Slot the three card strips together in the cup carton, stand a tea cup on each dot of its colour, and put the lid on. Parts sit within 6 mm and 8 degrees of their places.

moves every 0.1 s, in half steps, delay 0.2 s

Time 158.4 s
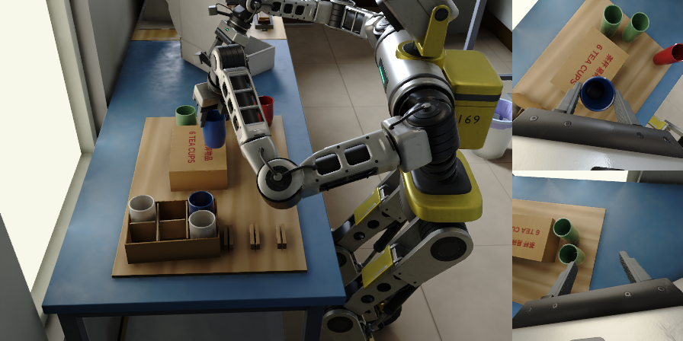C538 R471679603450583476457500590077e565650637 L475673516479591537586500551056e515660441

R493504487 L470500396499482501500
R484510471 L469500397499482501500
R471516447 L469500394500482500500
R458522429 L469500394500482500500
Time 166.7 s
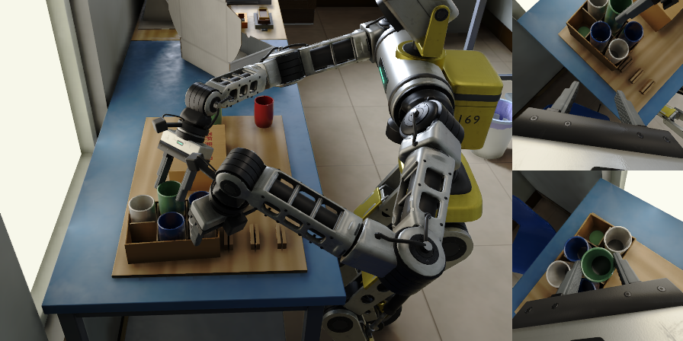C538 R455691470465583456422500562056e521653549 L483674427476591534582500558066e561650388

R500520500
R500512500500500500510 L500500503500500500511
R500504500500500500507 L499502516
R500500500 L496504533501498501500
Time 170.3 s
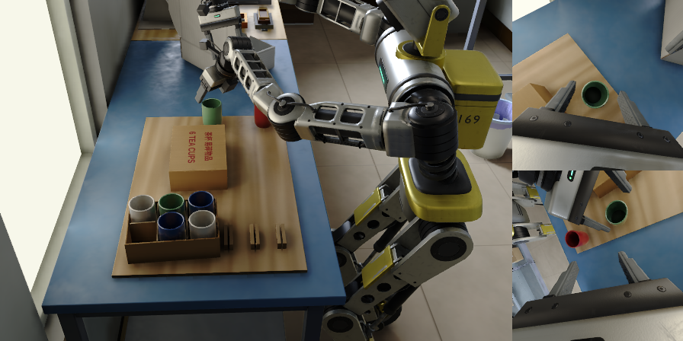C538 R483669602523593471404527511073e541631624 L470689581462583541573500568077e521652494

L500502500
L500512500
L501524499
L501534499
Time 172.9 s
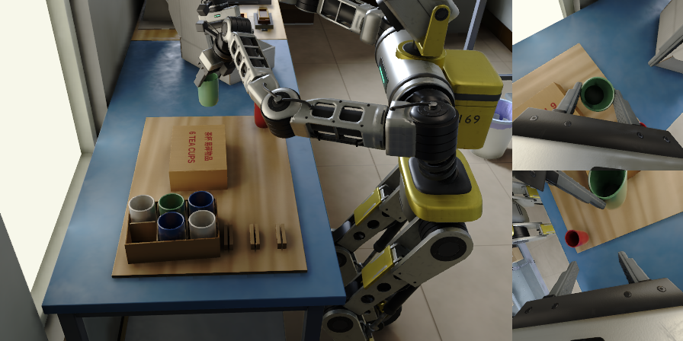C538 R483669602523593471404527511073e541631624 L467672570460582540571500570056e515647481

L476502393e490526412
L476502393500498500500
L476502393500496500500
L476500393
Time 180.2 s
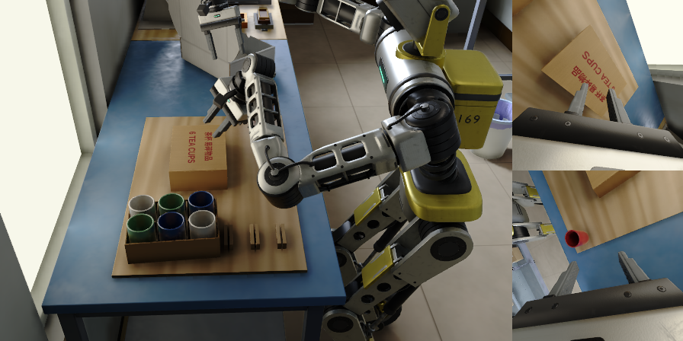C538 R483669602523593472404527511073e540631623 L477682530447584516442451565035e514662457

R458522429 L534496572515468493500e500472569
R452526415 L534496572517466491500e510488576
R450528410 L534496572514466491500e513482576
R449526412501500501500 L534494569514470491500e512472571
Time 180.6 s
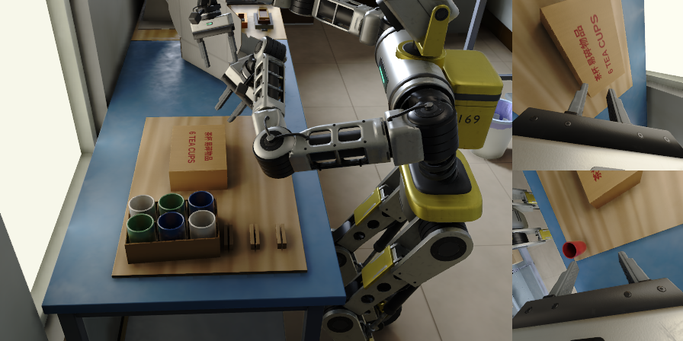C538 R475673589523593472404527511073e532632614 L484681546449585512426449544035e514656473

R453524419 L531494563513472493500
R465518438 L522496546510478496500
R477512461 L515498531507486498500
R490506482 L507500515504494499500
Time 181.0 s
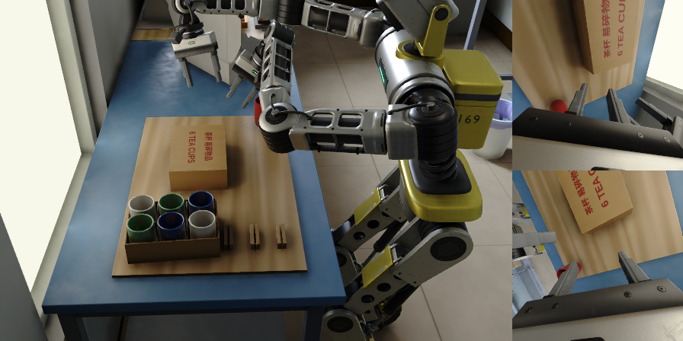C538 R465678572523593472404527511073e523634599 L491680560452587509415451521035e518652487

hold
hold
hold
hold
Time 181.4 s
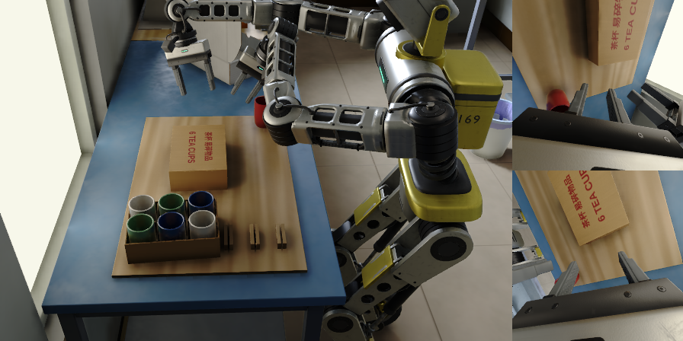C538 R463680568523593472404526511073e522634597 L492680563452587509414451516035e518652489

hold
B500500504
B500500518
R497500497 B500500536
R497500494 L499500496 B500500552
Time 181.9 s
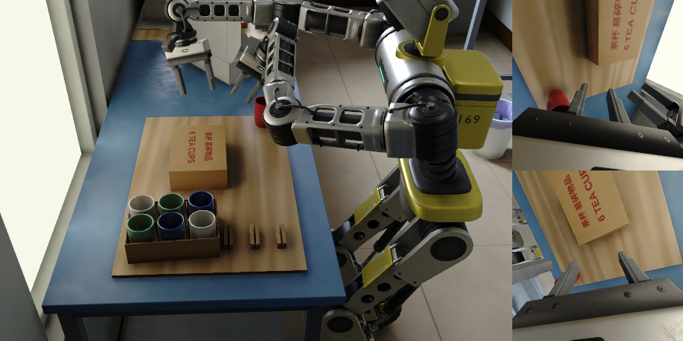C538 R463679567523593472404526510073e520634595 L492680562452587509414451515035e519652487

B500500561
B500500562
B500500554
B500500540
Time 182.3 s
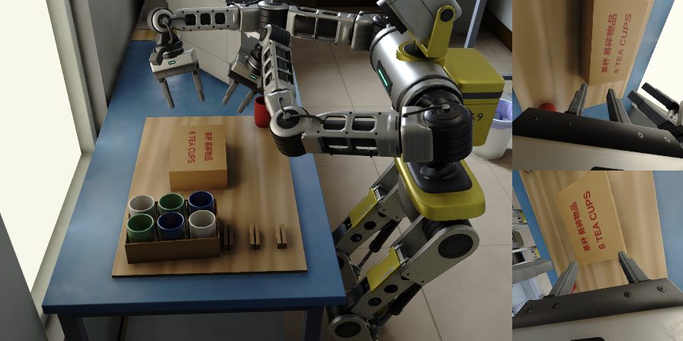C538 R456679545527593476404526495073e507634580 L485680544451587501413451502035e524652473

B500500522
R500500503
R501500504 L500500503
hold
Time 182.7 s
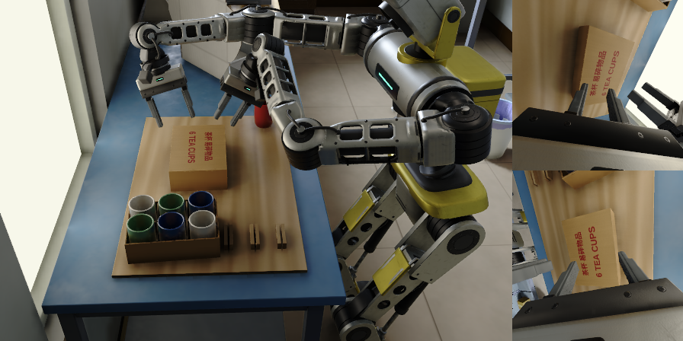C538 R453679529529593479405526485073e502634572 L482680532452587496413451493035e527652467

R500500500
hold
hold
hold
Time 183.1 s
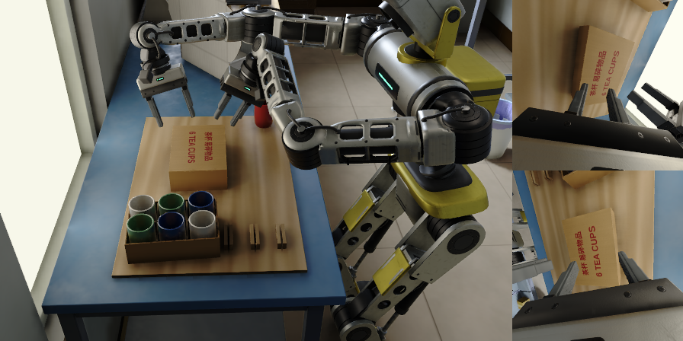C538 R453679531529593479405526485073e502634573 L482680532452587496413451493035e527652468

R500506500 L500506500
R501514501 L500516500
R501528501 L497528500
R501538501 L497538500
R504548501 L497546500
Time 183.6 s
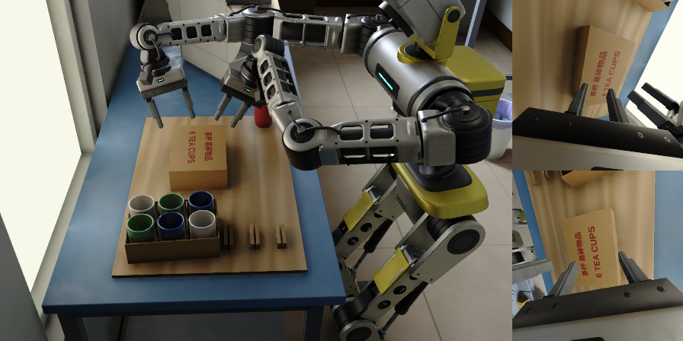C538 R454681531529593479405526485073e502636574 L482682532452587496413451493035e528653467

R504552501 L497550500
R503552503 L497550500
R504548501 L494550500
R507540501 L494542500
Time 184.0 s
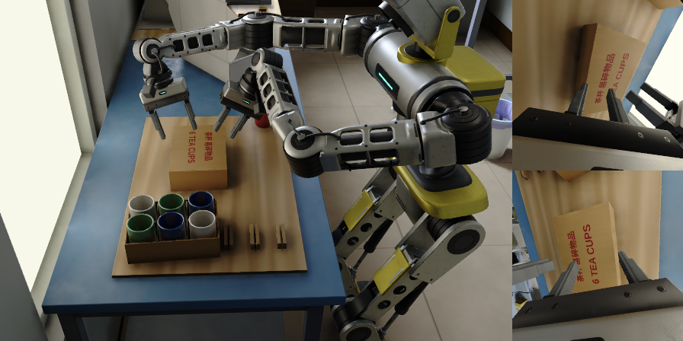C538 R454692531529593479405526485073e503641575 L482692533452587496413451493035e529658467

R509530503 L494530500
R509518503 L492516500
R510508501 L490508499
R508502500 L492502500
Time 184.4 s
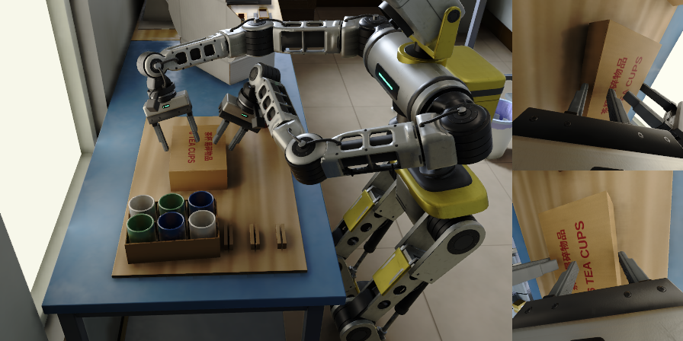C538 R456700531529593479405526485073e503644577 L480700533452587496413451493035e530661467

R506500500 L494500500
R503496500 L494494500
R503488500500500497500 L496486499
R503470500 L496470499
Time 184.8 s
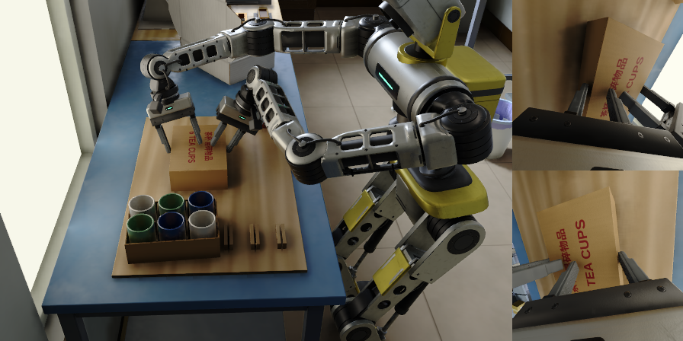C538 R457700531528594479404526486074e504644579 L479700533452588496413452493035e530661467

R504454499 L496454499
R504436499 L497436497499502501500
R504428501499504499500 L497426497499504501500
R504424501499512499500 L497424492501512501500
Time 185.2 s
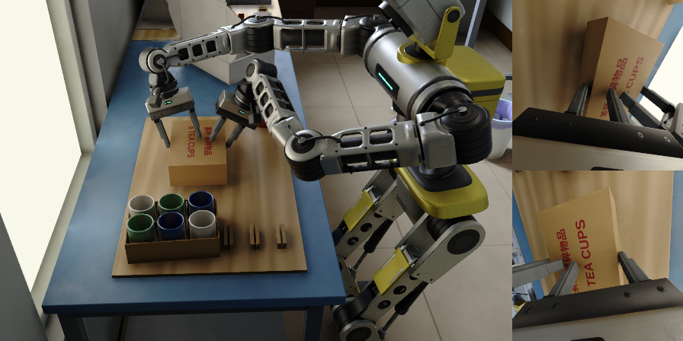C538 R457693531529593479404526486074e504640579 L479693533452588496412452493035e529657468

R503430500500520497500 L495428485501520501500
R501446487500528497500 L492444465501528501500
R501462473500534497500 L491462446499534501500
R499480458500536497500 L488480429499538501500
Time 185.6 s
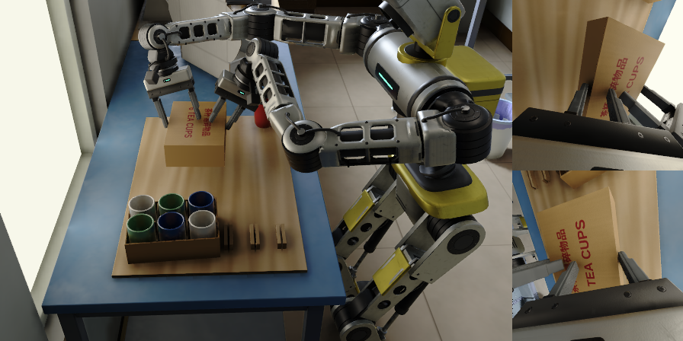C538 R457678531526593476403526497073e504634582 L479678530452588502412452503035e526651462

R500492445500538497500 L484492418501538501500
R500498439499538499500 L484498413501538501500
R502500438499536499500 L483498414501538501500
R502500438499536499500 L482498415501538501500
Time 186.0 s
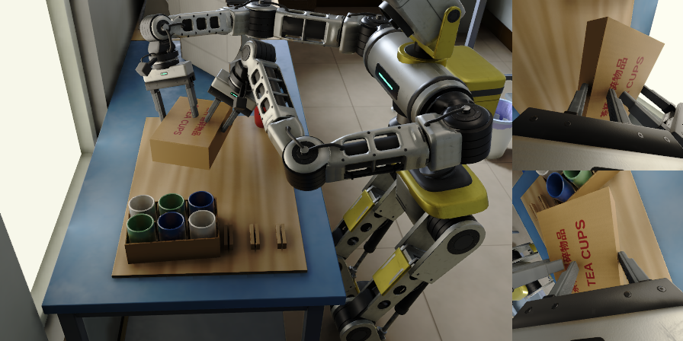C538 R456675523519593469406526523074e504633581 L477675515455588514416453526035e528653442

R503500436500538497500 L480498414500538503500
R505500435500538497500 L480498414500538503500
R505500435499538499500 L480498417501538501500
R503500433499538499500 L477500420501538501500
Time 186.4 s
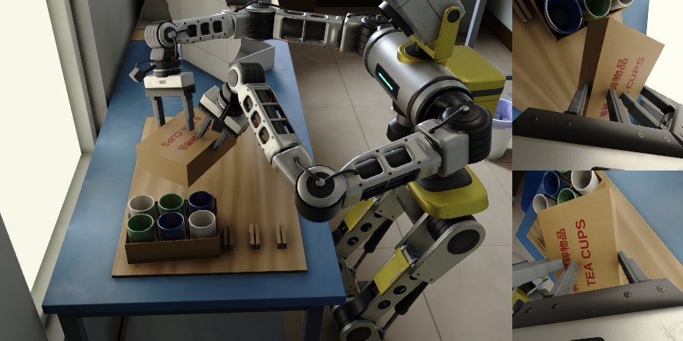C538 R455675510510593466416526548074e503633576 L474675497460588526427452549035e533654425

R503498433499538499500 L477500420501540501500
R505498432499536499500 L477498420501540501500
R506498433497536500500 L477498423501538501500
R505500432497538500500 L476498424500538503500
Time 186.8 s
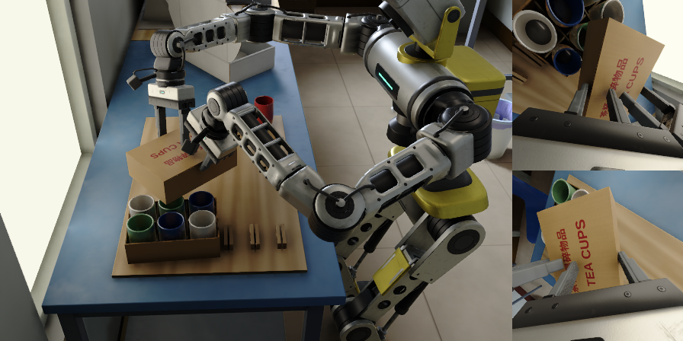C538 R455675497500593464433526569073e502632570 L469675480470588537443452567035e538654416

R505500432499538499500 L475498425501538501500
R507502435499538499500 L476500430501538501500
R506502439500538500500 L475502437501538501500
R506504445500536500500 L475502445501538501500
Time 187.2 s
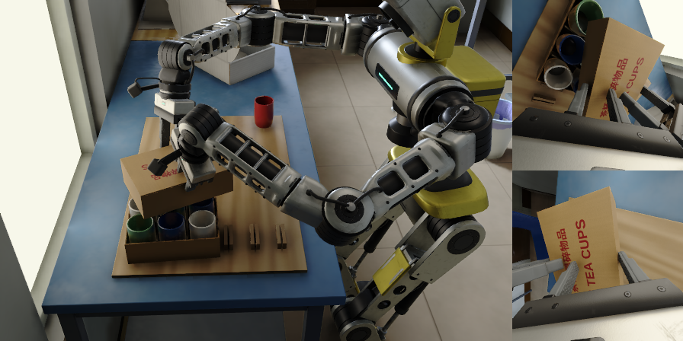C538 R456675484490593465454527585073e502631561 L465675463481588544463452580035e538651414

R506504450497532500500e505486457 L479502452501536501500
R506504462497526500500 L485502466500526503500
R505500474499518501500 L490502482499516501500
R503500486 L494500494500510500500
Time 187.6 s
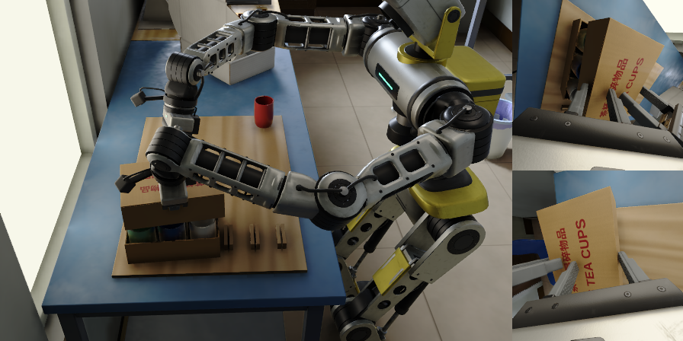C538 R457676474482593469477527594073e503628553 L460676451492588548485452586035e534645420

hold
hold
L500498503
hold
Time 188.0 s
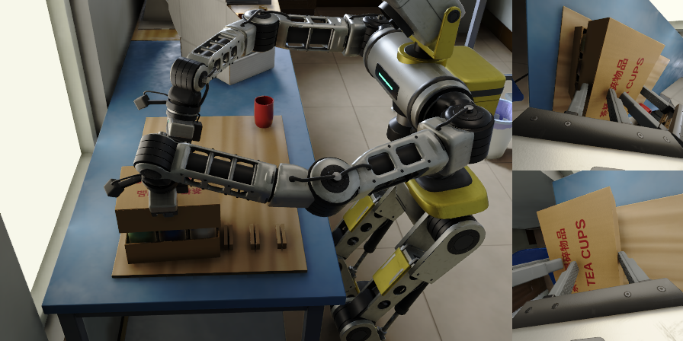C538 R457677472479593470482526595073e503628551 L459677449495588547490452587035e533643422

R501502496 L500502503
R501508496499498499500 L501508504
R501518496 L501518504
R501526496 L501524504501498501500
R503530497 L500528506
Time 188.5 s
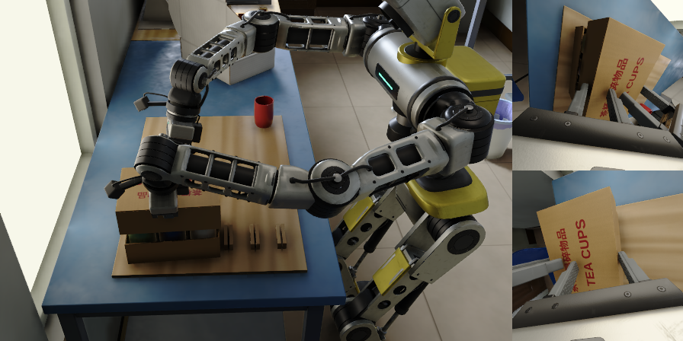C538 R457678472480593470482527595073e503629551 L459679449495588547490452587035e533644422

R503532497 L500530506
R500528497 L499526504
R500524497 L499524504
R503522497 L500522506
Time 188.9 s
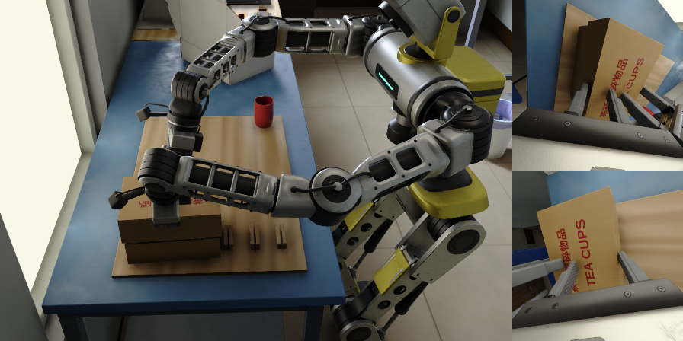C538 R457685472480593470482527595073e503632551 L459685449494588547489452587035e534648421

R503522497 L500522506
R500522497 L500522506
R500524497 L500522506
R501524496 L501522504
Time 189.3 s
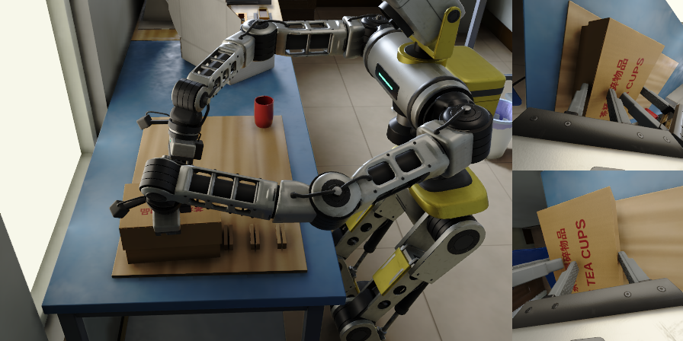C538 R457690472480593470482526595073e503635551 L459690449494588547489452587035e534650421

R501522496 L500520503
R501516496 L499516504
R501510499 L499510504
R501504499 L500504506
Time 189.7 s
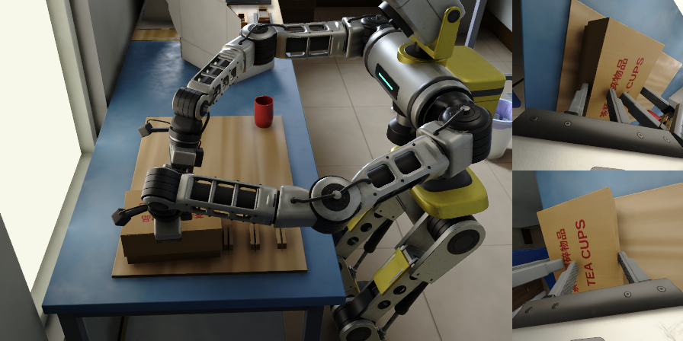C538 R457694471480593470482527595073e503637551 L459694449494588547489452587035e535652421

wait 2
R501504499 L500504503
R501502501 L500502500
R500498506 L501496496
R499488510 L503486494
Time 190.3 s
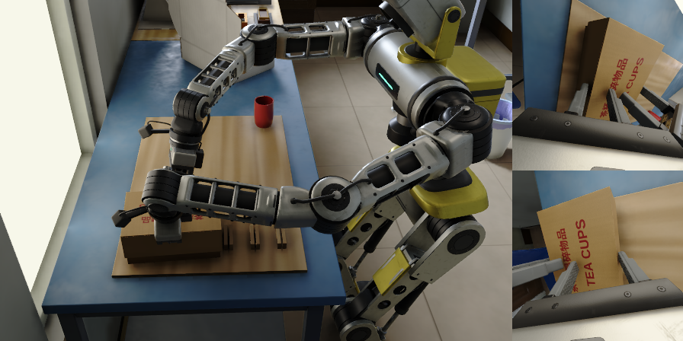C538 R457694472480593470482527595073e503637551 L459695449494588547489452587035e535652421

R499468510 L504466493
R503450508 L506450494
R509434511 L511436497
R516424515 L520424500
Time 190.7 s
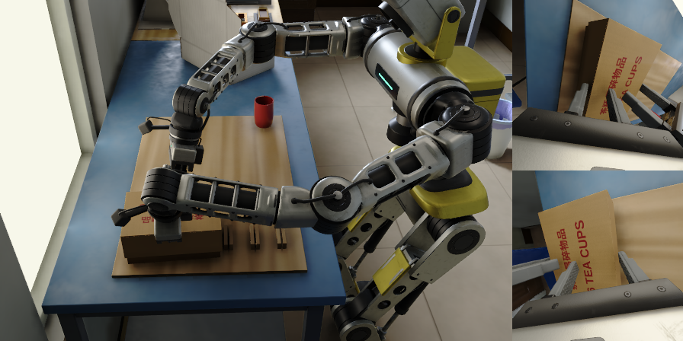C538 R457690473480593470482527595073e503634554 L460690448494588548489452587035e535650419

R522420518 L527420501
R523424517 L528424502
R517444514 L523444502
R510464510 L516462501
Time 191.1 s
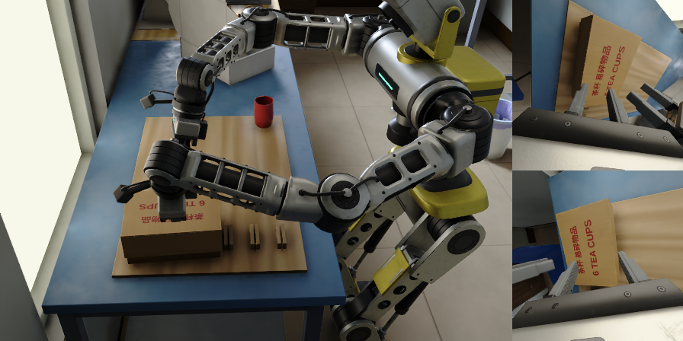C538 R461674477480593469481527594073e503625559 L464674447494588548489452587035e537645414

R507484504 L507482501
hold
hold
hold
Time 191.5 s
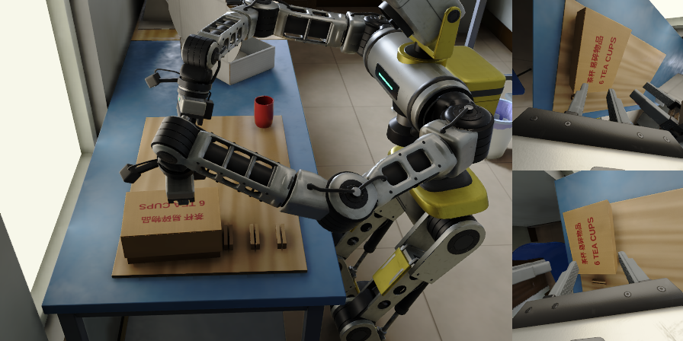C538 R464667478480593470481527594073e503623561 L467667448494588548489452587035e538643413

hold
hold
hold
hold
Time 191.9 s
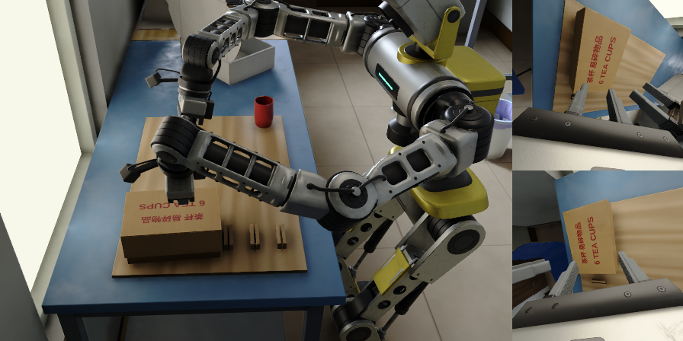C538 R463667478480593470481527594073e503623561 L467667448494588548489452587035e538643413

hold
hold
hold
hold
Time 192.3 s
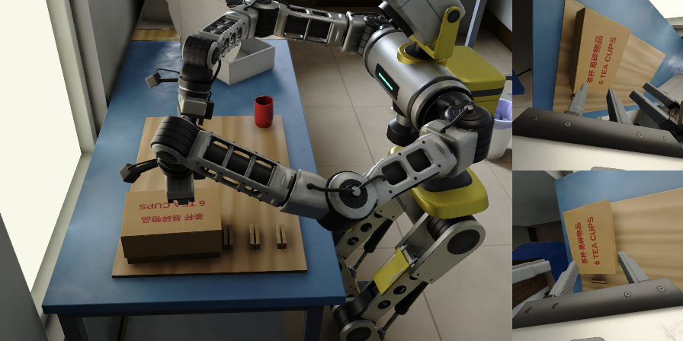C538 R463667478480593470481527594073e503623561 L467667448494588548489452587035e538643413

done
